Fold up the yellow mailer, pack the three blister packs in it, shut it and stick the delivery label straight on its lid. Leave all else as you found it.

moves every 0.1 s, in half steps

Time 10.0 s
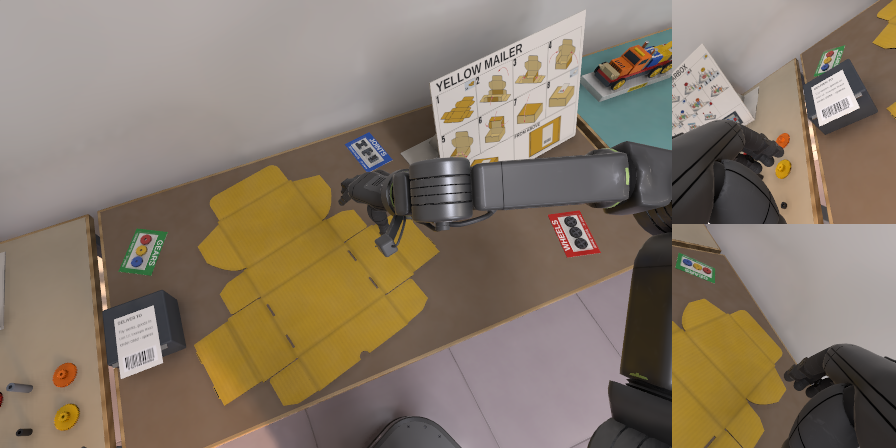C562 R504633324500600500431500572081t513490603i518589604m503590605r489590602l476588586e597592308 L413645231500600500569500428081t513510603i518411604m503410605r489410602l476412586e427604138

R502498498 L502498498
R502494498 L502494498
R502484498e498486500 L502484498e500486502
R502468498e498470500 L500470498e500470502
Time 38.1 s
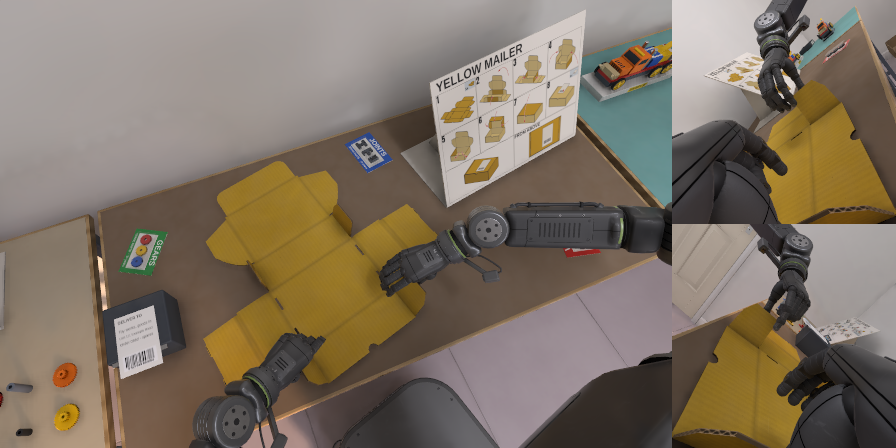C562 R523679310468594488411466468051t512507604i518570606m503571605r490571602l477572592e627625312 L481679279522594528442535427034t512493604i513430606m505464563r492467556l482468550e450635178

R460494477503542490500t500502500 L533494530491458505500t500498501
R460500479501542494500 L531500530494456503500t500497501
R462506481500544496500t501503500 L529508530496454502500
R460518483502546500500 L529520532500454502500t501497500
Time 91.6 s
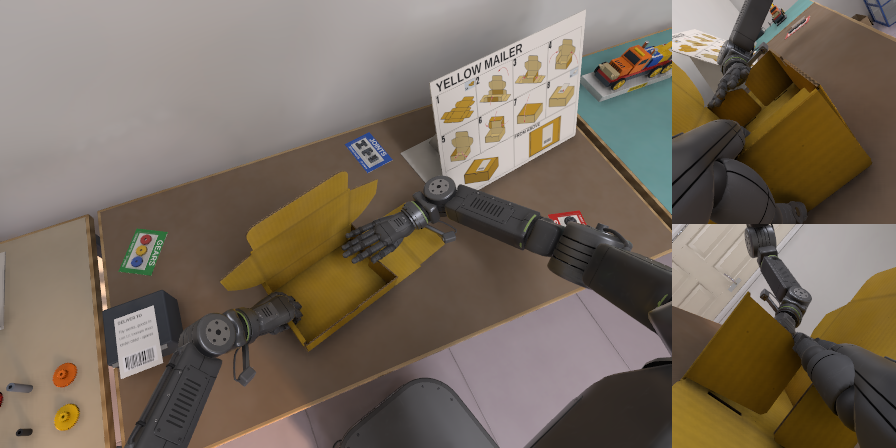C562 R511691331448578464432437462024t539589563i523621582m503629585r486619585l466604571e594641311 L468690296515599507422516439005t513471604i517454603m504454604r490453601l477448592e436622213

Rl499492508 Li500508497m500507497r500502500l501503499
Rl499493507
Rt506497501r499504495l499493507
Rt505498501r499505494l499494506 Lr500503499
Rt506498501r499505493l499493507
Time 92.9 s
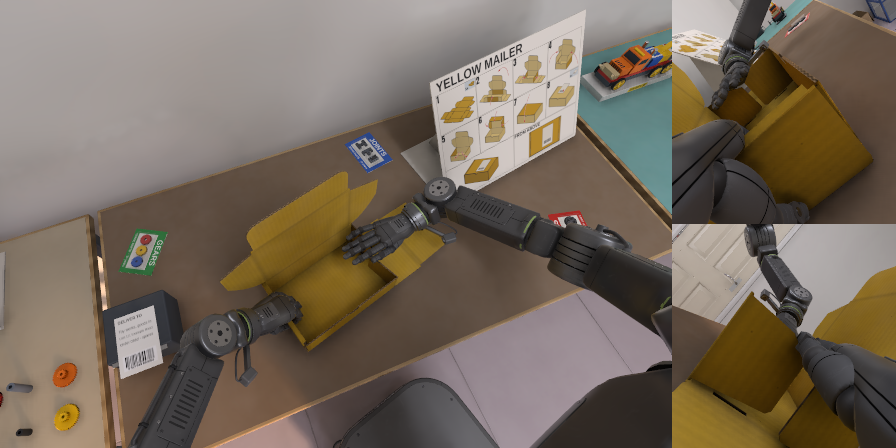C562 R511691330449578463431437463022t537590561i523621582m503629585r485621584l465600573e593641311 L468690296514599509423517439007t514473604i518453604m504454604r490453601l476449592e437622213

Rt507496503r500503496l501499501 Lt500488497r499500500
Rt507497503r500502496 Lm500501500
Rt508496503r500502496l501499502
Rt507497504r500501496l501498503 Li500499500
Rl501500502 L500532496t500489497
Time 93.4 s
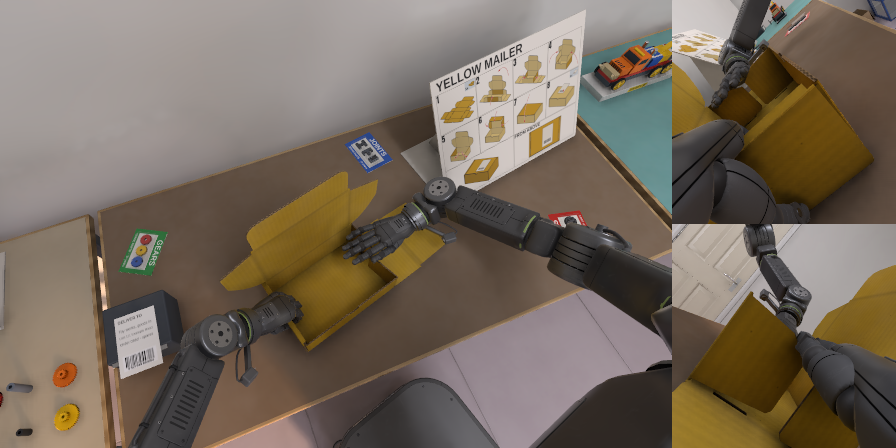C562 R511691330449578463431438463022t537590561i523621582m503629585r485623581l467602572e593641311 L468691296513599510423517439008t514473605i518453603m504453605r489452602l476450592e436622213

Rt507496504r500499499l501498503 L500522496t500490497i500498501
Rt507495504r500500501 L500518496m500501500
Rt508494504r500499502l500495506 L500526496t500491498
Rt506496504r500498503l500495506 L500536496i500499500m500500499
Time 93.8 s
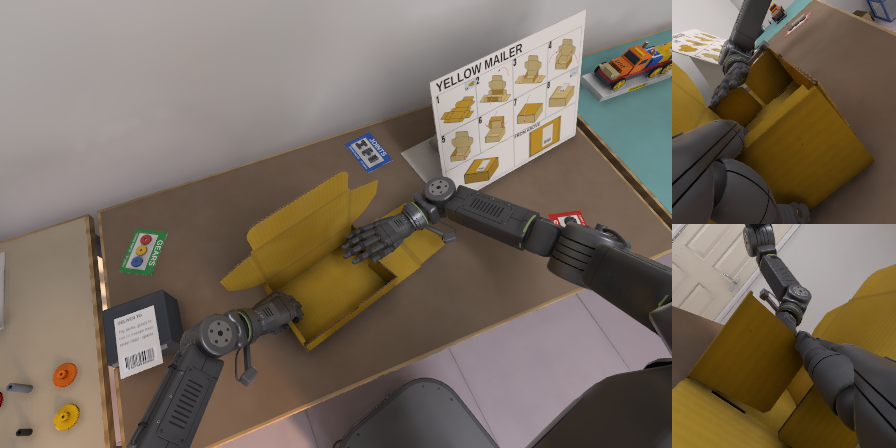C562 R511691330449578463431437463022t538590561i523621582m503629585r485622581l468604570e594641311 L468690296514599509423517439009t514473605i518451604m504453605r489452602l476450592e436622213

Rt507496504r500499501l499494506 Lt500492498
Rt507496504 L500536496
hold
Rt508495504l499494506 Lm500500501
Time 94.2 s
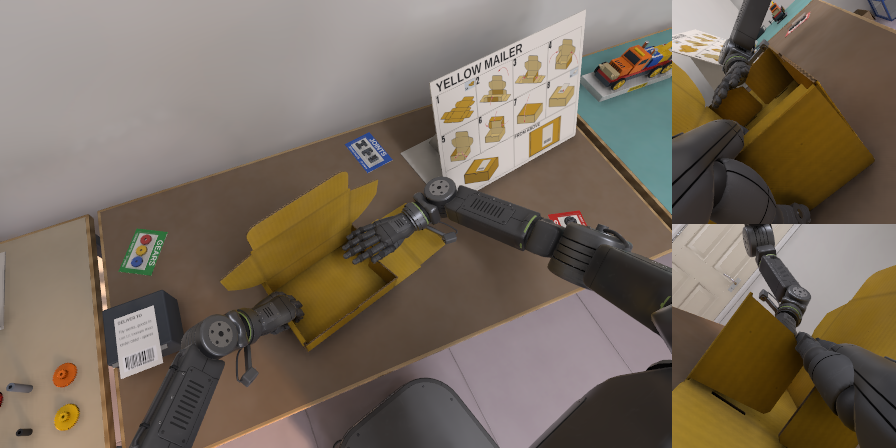C562 R511691330449578463431437463023t538590562i523621582m503629585r485621582l467601573e593641311 L468691296513599510423517439010t514474605i518450604m504453605r489453602l476450592e437623213

hold
Rt509495504l499495505
hold
Rt510495503 L500528496t499493499i500499501r500499500
L500506496t499494499e500498502
Rl500496504 L500490496t499495499i500498501
Rt510494503 L500488498i500499500
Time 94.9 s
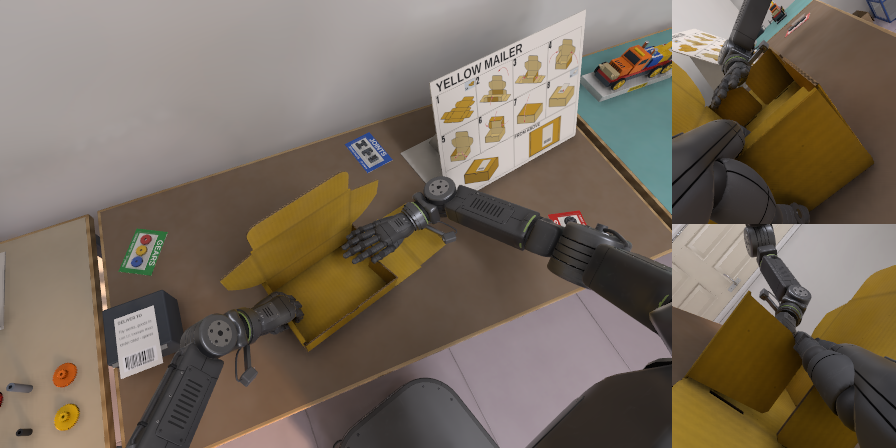C562 R511691330449578463431437463023t539589562i523621582m503629585r485621582l468602573e594641311 L468690296514599508423516439011t513474605i518449605m504453605r489452602l476450592e436621213

Rl498496504 L500490498t500496499r500499500
Rt509495504
Li500499500
Rl497496505 Lm500501499
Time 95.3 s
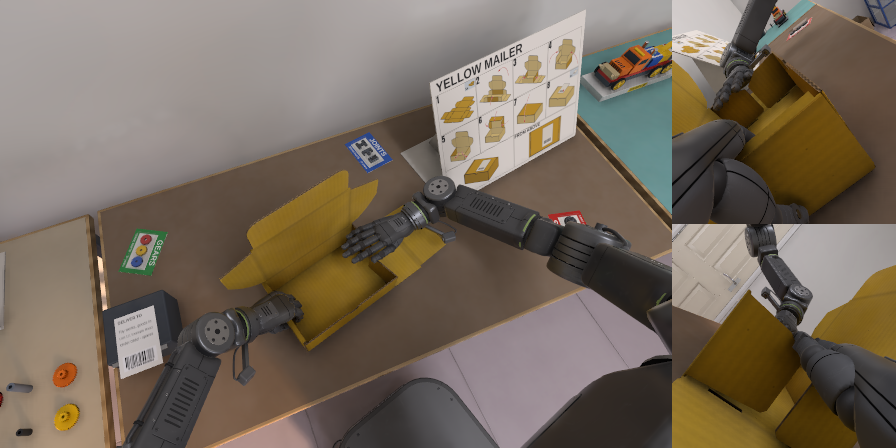C562 R511691331449578463431437463023t540589562i523621582m503629585r485621582l468602572e594641311 L468689296516598507423517439012t512474605i518448605m503452606r489450602l477449592e436621213

Rt507496503l497496505 Lt500498499
Rl497496505 Lt500499500i500501500m500501500
Rl497495505 Lt500501500i500500499m500499500r500499500l500499500
Rl497494506 Lt500501500i500499500r500498500l500498500
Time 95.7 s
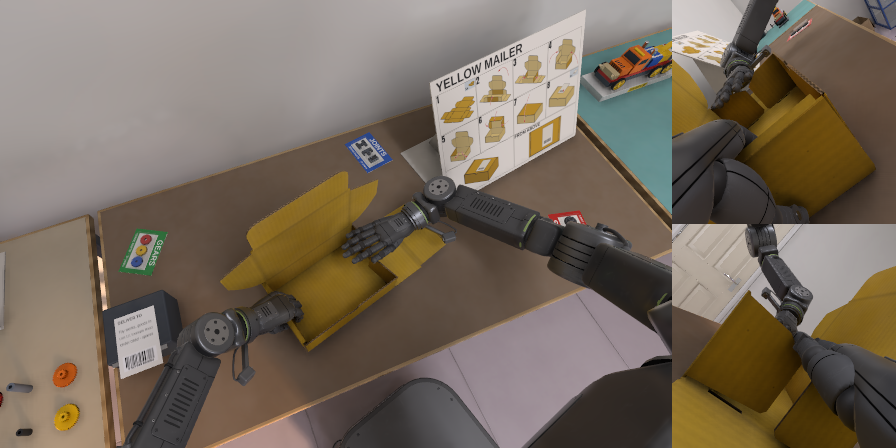C562 R511691331449578463432437463023t540589563i523621582m503629585r485621582l467605569e594641311 L468689296516598507423517439013t512475605i518448605m503451606r489450602l477449592e436621213

Rl497493507 Lt500502500i500497500m500498500r500497500l500497500
Rl496492508 Lt500503500i500496501m500498500r500497500l500497500
Rl497494506 Lt500506499i500494500m500492499r500494500l500494500
Rl497492508 Lt501504500i500496501m500492499l500493500
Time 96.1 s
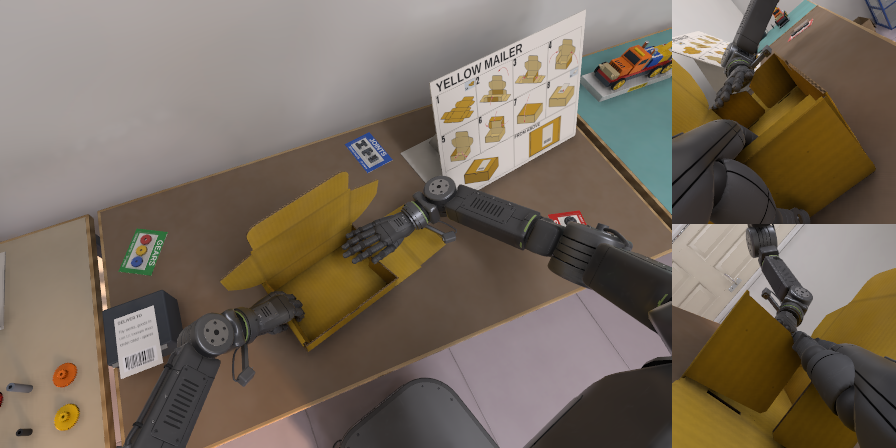C562 R511691330448578464432437462024t540589563i523621582m503629585r485621582l466604571e594641311 L468689295517598507423518439020t512478605i518444605m503447606r489446602l476445592e436621213

Rl497494505 Lt501502500i500499500m500492499l500494500
Rt506497502l497492508 Lm500498500
Rl497495505 L500488502500498502500t500502500i500498500m500497500r501496500l500496500
Rt505497502l497492507 L500450502497494506500t500508500i500491500m500493500r501492500l501492500
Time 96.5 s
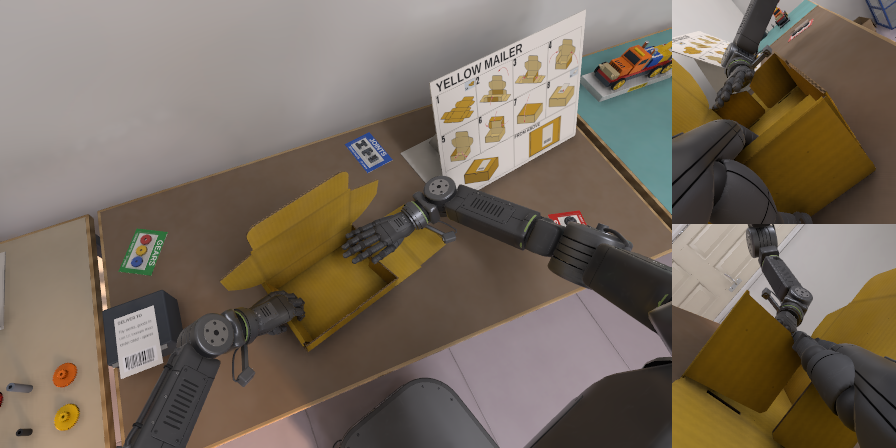C562 R511691330448578464432437462024t540589563i523621582m503629585r485621582l466604571e594641311 L468688295516598508423518438027t513480605i518442605m503440605r489441602l476439592e435621213

Rl498495504 L500412502495492509500t500513500i500486500m500488500r501484500l500487500
Rl498492507 L502388500493490511500t500513499i500485499m500488500
Rt505498502l498494504 L511390509492488513500i500492500r500492500l500494500
Rt504498502l498491507 L532416534492488513500l500498500e486450535
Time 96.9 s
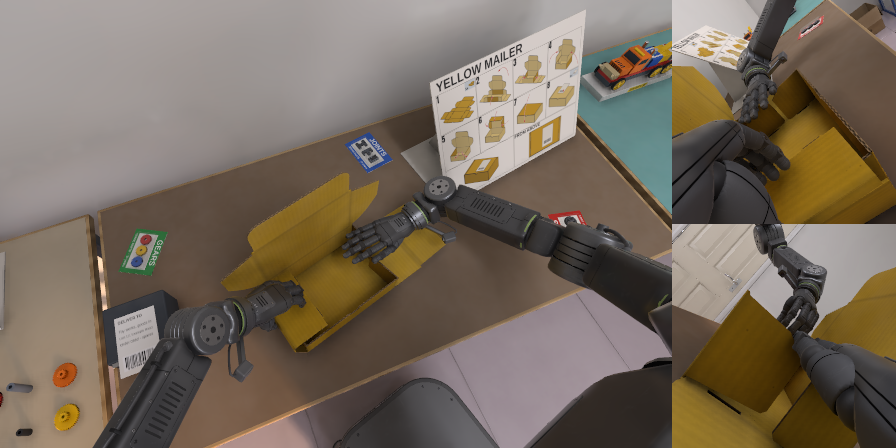C562 R511691330448578464432437462023t540589562i523621582m503629585r485621582l466603572e594641311 L468671296509599505426510433054t512494604i518426605m503427605r490426602l476426592e430611211

Rl498495503 L554456557493488511500m500499500l501499500e502472567
L563512562493488511500
Rt506497503l499499501 L558546553495490511500
Rr500499501l499496504 L537544530
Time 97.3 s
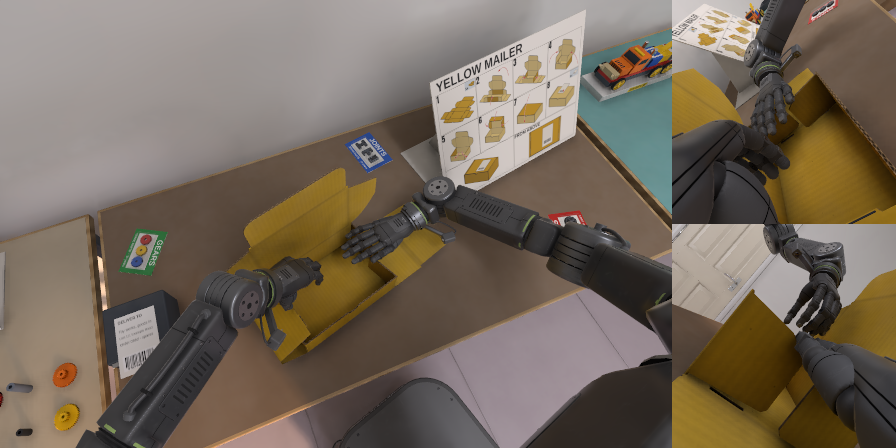C562 R511692331449578463432437463022t538590562i523621582m503629585r485621582l465603570e594642311 L477669305501600501431502428056t512495604i518426606m503426605r490426602l477425592e432609223

Rt507496503
Rl500495506 L504508500
Rr500499501
Rt511494503
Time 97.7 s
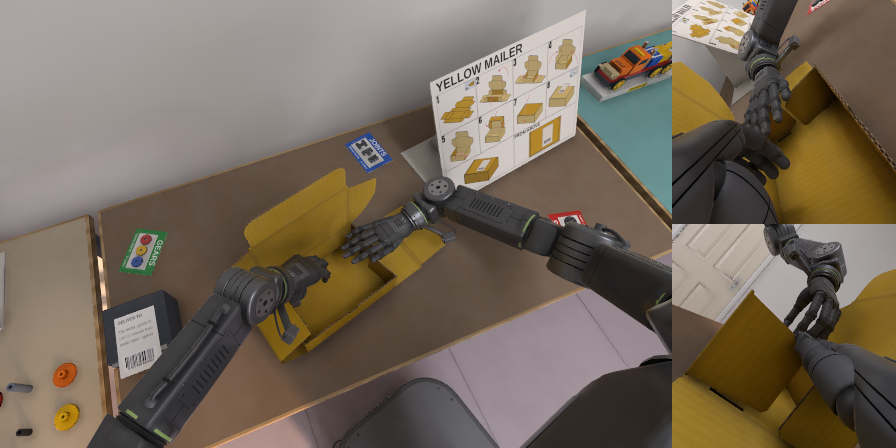C562 R511692330449578463431437463023t538590562i523621582m503629585r485620583l466603570e594641311 L479672307500600501431501427056t512495604i518426606m503426605r490426602l477425592e434610225

Rt510495503r500501500 L502500500
Rl499495506
Rt510495503r500501499l500497504
Rt508496503l499496505
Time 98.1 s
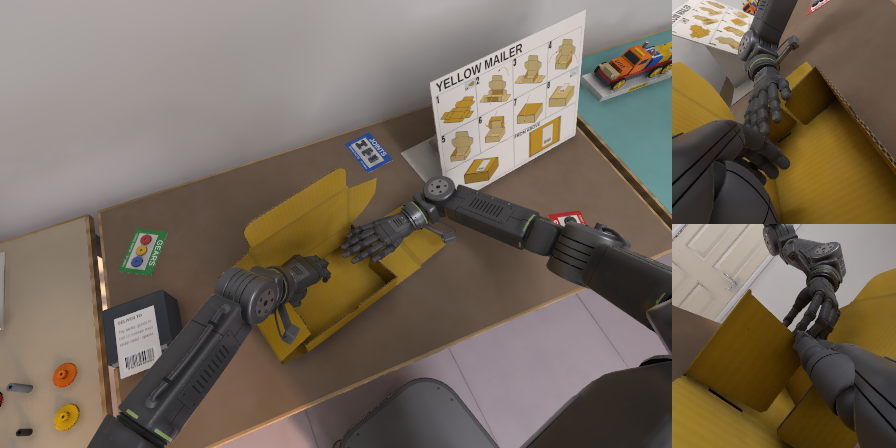C562 R511691331449578463431437463023t539589562i523621582m503629585r485621582l466604570e594641311 L479672307500600501431501427056t512495604i518426606m503426605r490426602l477425592e434610225

Rt508495503 Ll500499500
Rt507496503l499495506 L504472498t500505501i500495500m500495500r500495500l499495498
Rl499494507 L506436497
Rt508496504 L499416488502500498500
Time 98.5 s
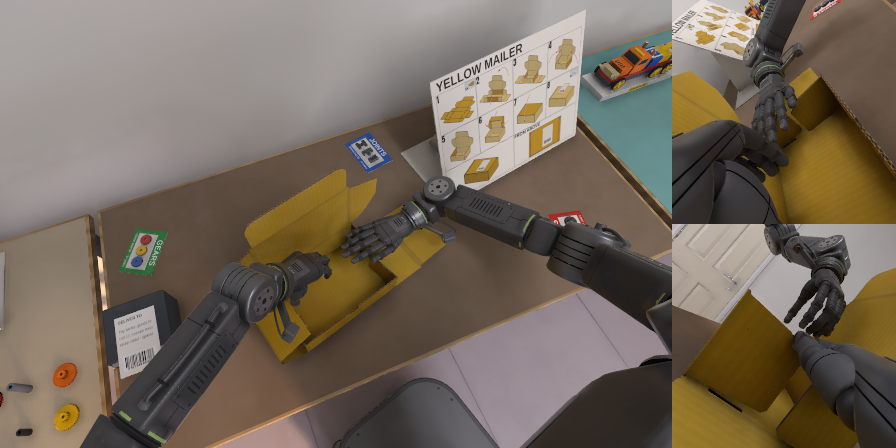C562 R511691331449578463432437463023t539589562i523621582m503629585r485621582l466605570e594641311 L480666306500600501431501427065t512499605i518422606m503422605r490422602l477422591e433608225

Rt507496504l499493508 L485422476505500495500t500501500
Rt505497504l499492508 L471450468512504485500l500498499
Rt504497503 L464480466519506476500
L462502467524506471500
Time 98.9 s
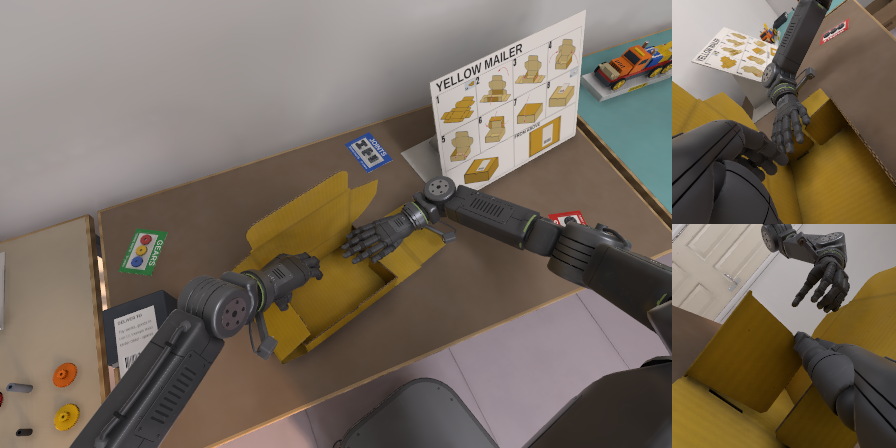C562 R511691330449578463432437463023t538589563i523621582m503629585r485621582l467602572e594641311 L476657301510599509430513429066t512500605i518421606m503421605r490421602l477423591e429605216

Rt505497503 L461512471526506469500
Rl498494506 L463514474526506467500
L463514474526506467500
L463514474526506467500
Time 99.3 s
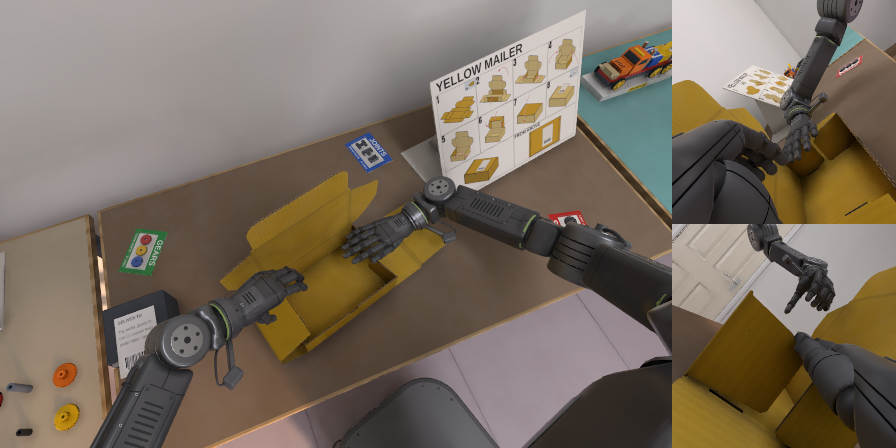C562 R511691330449578463432437462023t538589563i523621582m503629585r485621582l467603572e594641311 L469659297530592524433538436066t512500605i518421606m503421605r490421602l477423591e430612203

Rt506496502 L465516474528506469500e521544458
Rt507496502 L467516474528508469500e522542468
L467516474528508469500
Rt507497503 L471520476528508467500
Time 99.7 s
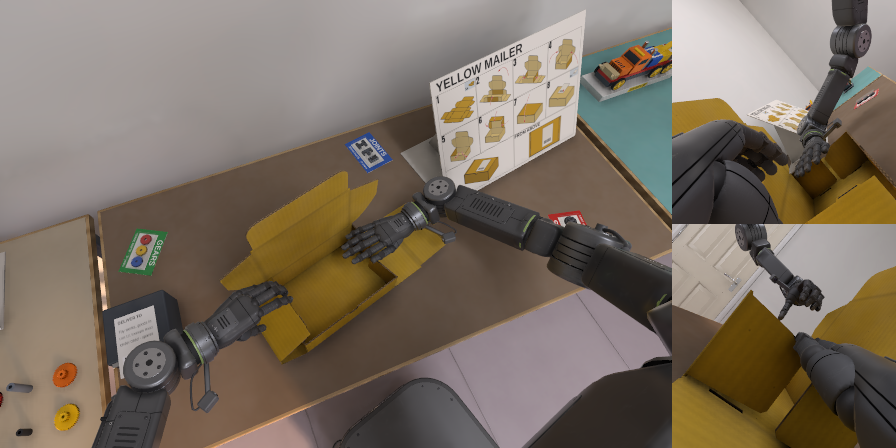C562 R511691330449578463432437462023t538589562i523621582m503629585r485621582l467603572e594641311 L464661292548580537440560448066t512500605i518421606m503421605r490421602l477423591e434620196

L474528479526506467500e538562498
Rt506497503 L482544486524506471500e549572514
Rt506497502l498494506 L493562495519504478500m500501500r500501500l499499500e555572529
L506560503507502493500t500499500r500502500
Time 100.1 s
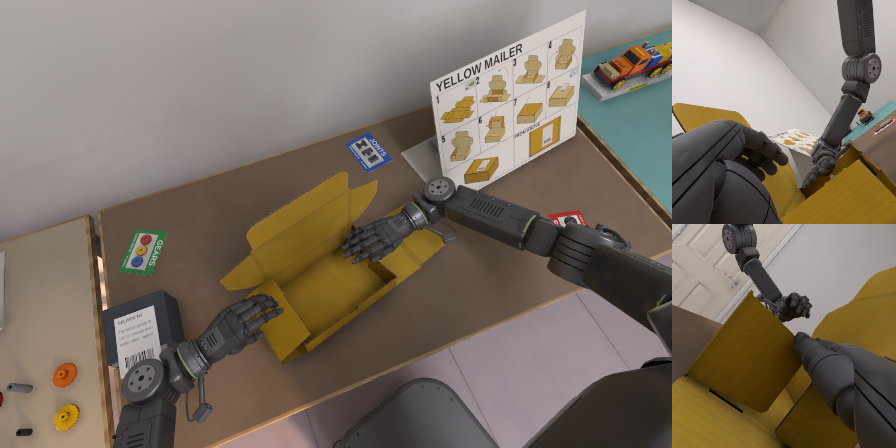C562 R511691330449578464432437462023t538589562i523621582m503629585r485621582l466603572e594641311 L461668290562564545450577459065t513499605i518421606m503422605r490421602l477423591e441631198

Rt507496502 L515542510491500511500t501489500i500505500m500503500r500505500l500501500
L524526515481502524500t500493500i500504500m500502500l500502501
L532518522477502527500t501495501i500503500
Rt507497503l499495506 L535514526477502526500t501497501
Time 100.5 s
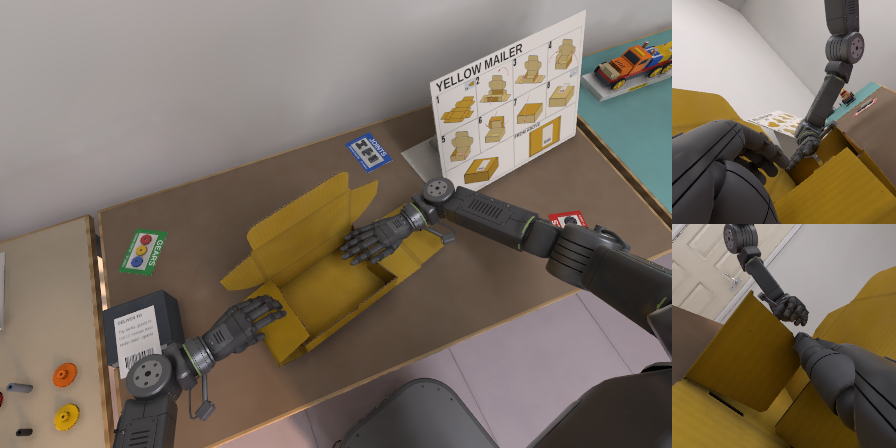C562 R510691330449578463432438462023t538589562i523621582m503629585r485621582l466603572e593641311 L462671290552577537440564451061t512498604i518425606m503424605r490426602l477424591e441630198

L537512526479500526500t501491500i500504500m500504500r500505500l500503500
Rt506498502l500494506 L539514529479500526500l500505500
Rl500494506 L543512531477502526500
Rt505497502l499493507 L546514534477502526500
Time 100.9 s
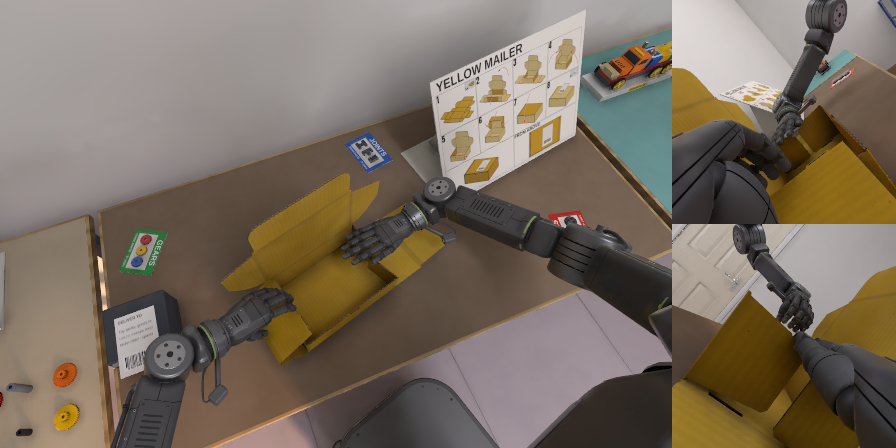C562 R510691330449578464432437462023t540589563i523621582m503629585r485621582l466604571e594641311 L466672294536590524431544442063t511504604i518429606m503427605r490430602l477429592e437625201

Rt505497502l499493507 L548516534477502526500e487476547
Rl499494506 L543522529479502526500
Rl499493507 L533530524481502522500
Rl499494506 L526534519484502518500t502481501i500501500m500501500
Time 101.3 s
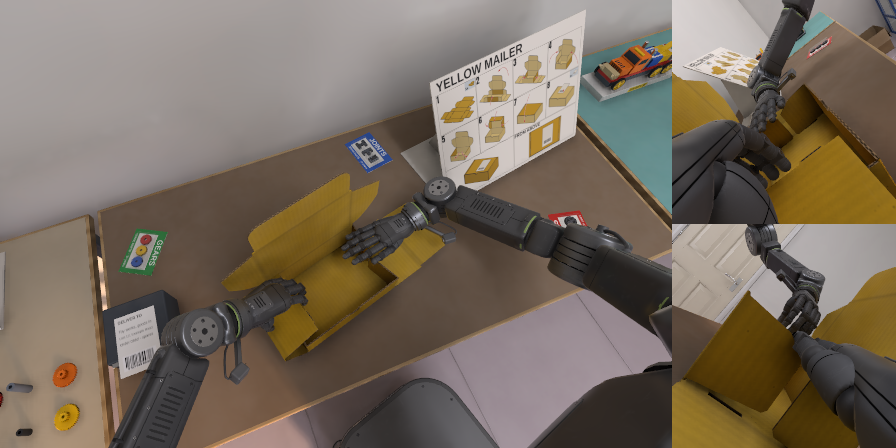C562 R511691330448578464432437462023t540589562i523621582m503629585r485621582l467603572e594641311 L470673297518598510425521437066t511507603i518429606m503428605r490430602l477429592e434619209

Rt504498502l499493507 L520536514486502515500t502479501
Rt505498502 L517536510489504511500t502477501i500502500m500502500
Rt504498501l499494505 L513538508491504509500t502475501i500502500
L511538505493504507500t502473501i500503500
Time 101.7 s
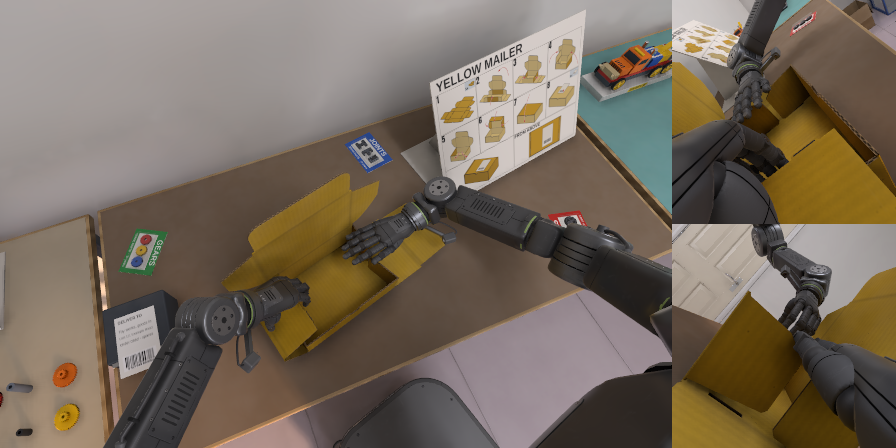C562 R511691330448578464432437462023t539589563i523621582m503629585r485621582l466603572e594641311 L470675297507600501424506436065t512507603i518431606m503429605r490430602l477429592e433616214

Rt504498501 L508538503494502503500t502472501m500501500
L508540503496502502500t502471500i500503500
Rl499494505 L508544503496502500500t502470500m500501500
Rt504499501l499494505 L508546501498504498500t502469500i500502500m500502500
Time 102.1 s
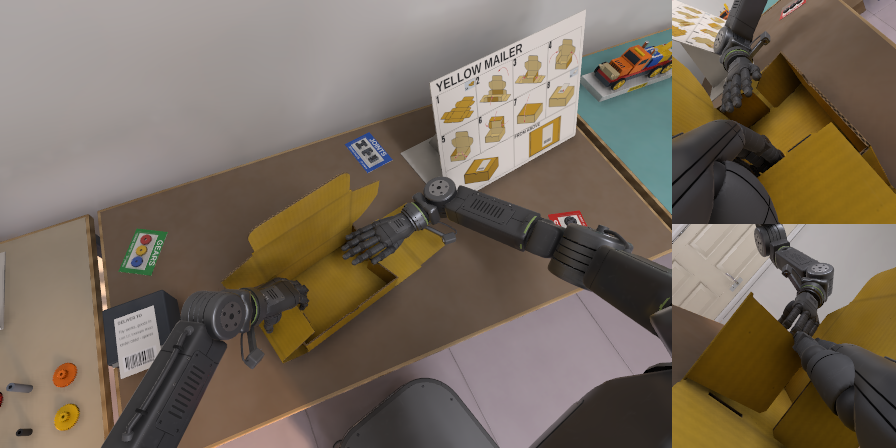C562 R511691330448578464432437461023t539589563i523621582m503629585r485621582l466603572e594641311 L469678297500600495424497435062t512507603i518434606m503430605r490430602l477429592e434616217

Rt503499501l499494505 L508548501500504496500t501468499i500502499m500502499
R499504506498500500500l500494504 L499502508500500500500t501467499i500502500
L501500508500500498500t501466499i500502500
Rt503499500 Lt501464498i500504500m500502500r499501500
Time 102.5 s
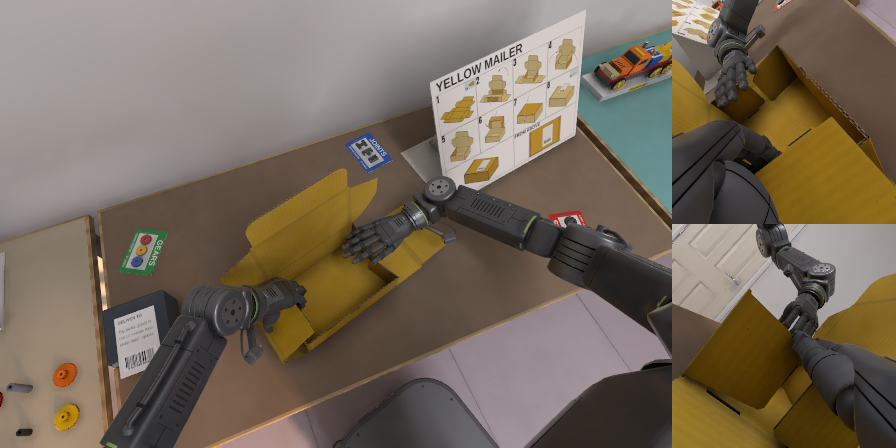C562 R510691331448578465433437461024t541589563i523621582m503629585r485621582l466599575e594642310 L468678297497600492424493435056t515502604i518436605m503432604r490430602l477429591e433615218

Rl500497501 Lt499473499i500500499m500500501r499502500l500502501
Lt497480500i500496500m500498501
Rl501499501 Lt497484500i500492500r500501500
Rl501501500 Ll500501500
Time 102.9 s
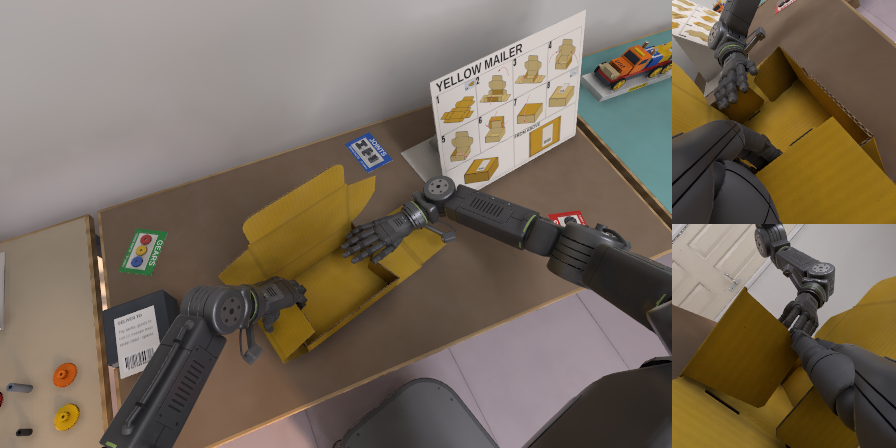C562 R510691331448578464432437462024t542588563i523621582m503629585r485621582l466598575e594641311 L468677297498600492424494436058t516502604i518432605m503431605r489432602l477428592e433615218

Rl502501500
Rt499500500l502501500
R504510498498500498500 L506490501507500493500t497487501i500498501m500497500r500498500l500499500
R505518495496500496500l501501500 L504468498512500487500t497495501i500492501m500491500r500490501l500495499
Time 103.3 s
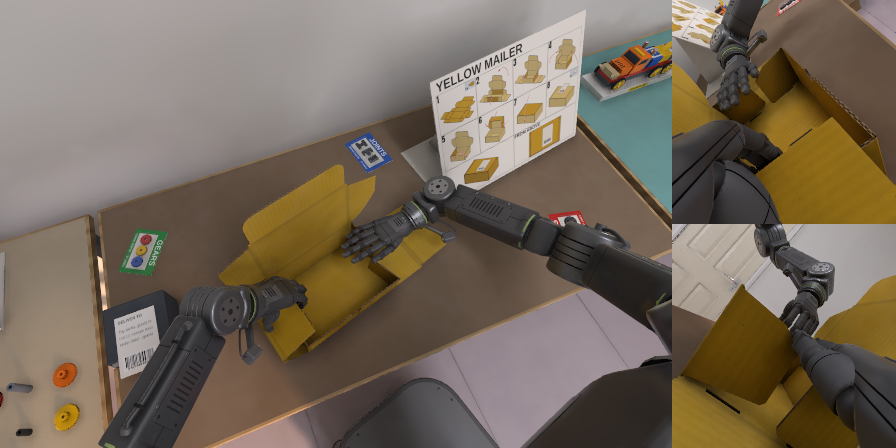C562 R510691331449578463432437462023t541589562i523621582m503629585r485621582l468601573e594641311 L468676297500600494424496436060t515502604i518429606m503429605r489431602l477427591e433615217

R505518493497502494500 L500452498519500478500t497503501i500486500m500486500r500486500l499489497
Rl500499502 L496446496523500473500t498506500i500489500m500487500r500485500
R503514494t502499502r500499501 L495448493528500469500t499508499i500492499r500490499l500494498
Rt503498502l499497504 L491452491528500467500t500503499l500496498
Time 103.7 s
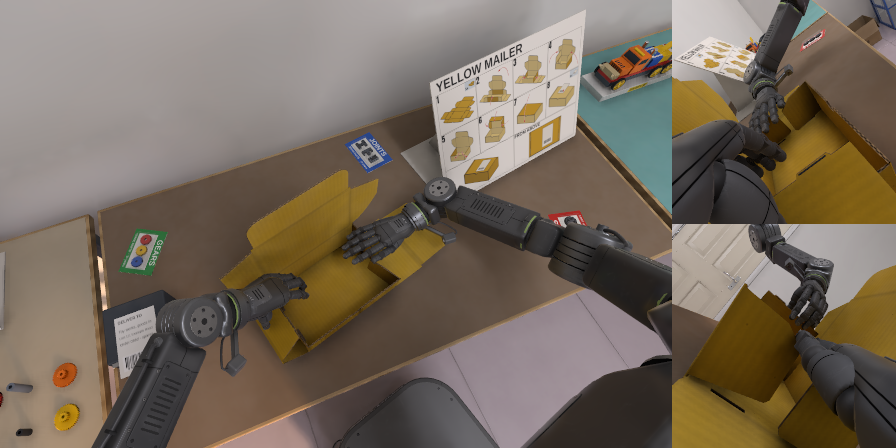C562 R511692330449578464431438463022t539590561i523621582m503629585r486621582l469605569e595642310 L468667296516598507424517437078t512506604i518416606m503415605r489415602l477417588e432615210

Rt503498503 L482462484528500467500l500498499
Rr499500500l498496505 L471474474526502467500i500499500
Rr499501500 L462492465526502467500
Rl497495506 L454506460526500467500
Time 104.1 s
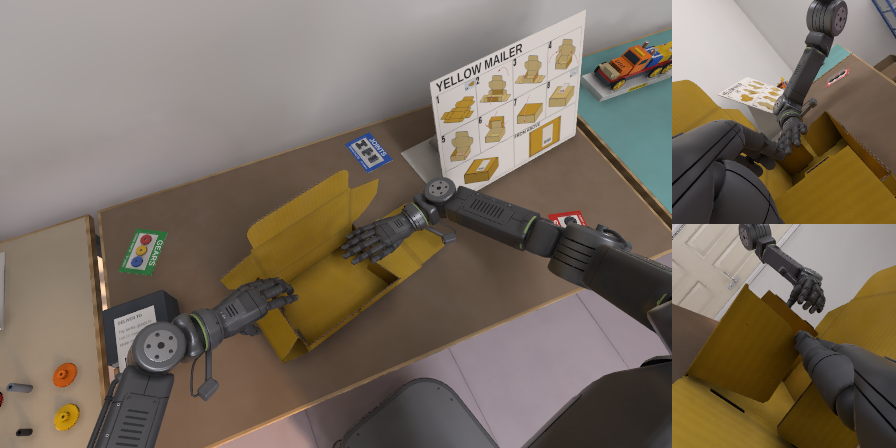C562 R511692330449578464431438463022t538590561i523621582m503629585r485622581l468605569e594642310 L463663292536591523430542442080t512507604i518414605m503415605r489414602l477415587e433618200

Rt503497503l497495506 L451516458526500471500e515524457
Rr500500499l496495506 L445518455521500476500
Rt504497503r500499501l497495505 L458514465514500485500
Rl497494506 L476508481
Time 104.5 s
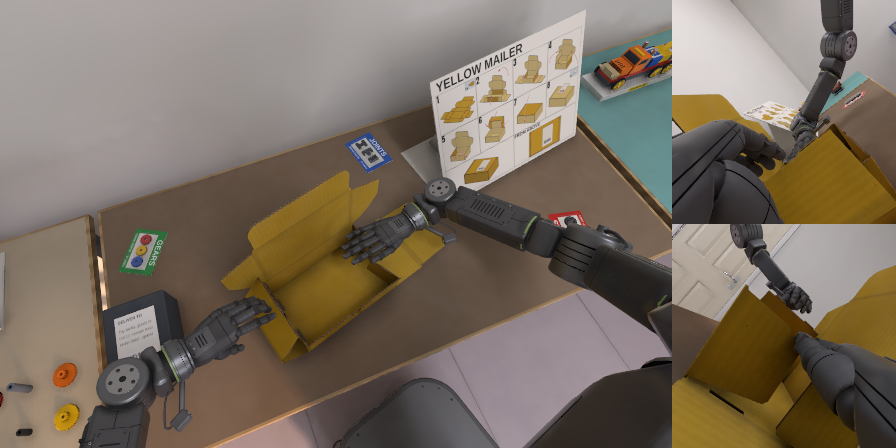C562 R511691330449578464431438463023t538589562i523621582m503629585r485622582l467604570e595642310 L455665285548581533437558448080t512507604i518414605m503415605r489414602l477415587e435622193

Rt504498503l497494506
Rr500499500l497495505
Rr500500499 L502500500
L502500500500500500500t500499501i500501500m500501500r500501500l500501500
R502518498498498498500t504497502 L498512498502500496500t500492500i500507500m500506500r500507500l500505502
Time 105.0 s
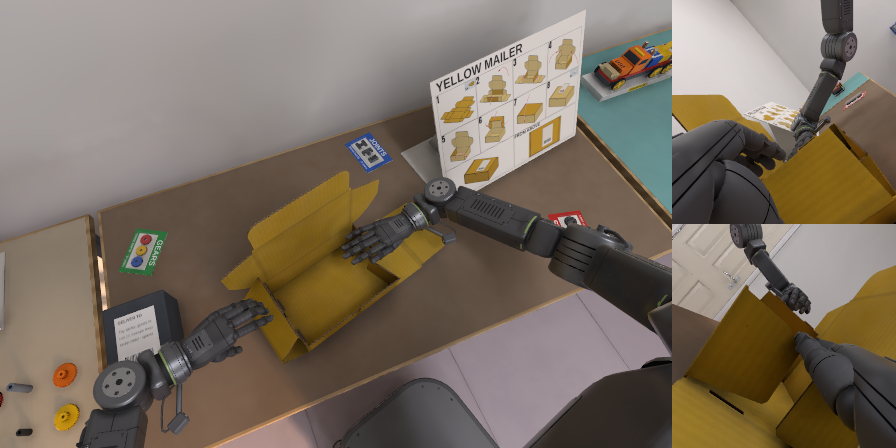C562 R511691330449578464431438463022t538590563i523621582m503629585r485621583l466603571e595642310 L455665285548581533437558448080t512507604i518415605m503415605r489414602l477415588e435622193

R500518500502498500500r500501498 L494530497505500493500t500488500i500512500m500512500r500512500l500508504
R500518500t506497502r500501498 L492544497507500489500t500494501i500502501m500501500r500505500l500503502
Rt508496503r500501497 L494548497510500487500t500502500i500499500m500501500l500505502
Rr500501497 L504544504507500489500t500499500i500502500m500503500r500503500
